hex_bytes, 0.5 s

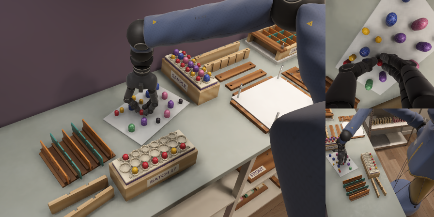R -45 829 861, 0 100 0, 100 0 -3, 7, tips 0 -17 176, 15 10 178, -15 16 178. Camera 866, 3 69 72, 100 -4 0

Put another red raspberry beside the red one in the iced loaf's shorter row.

6FA8014F47EF7F18B2FFF800800800800800800800800800
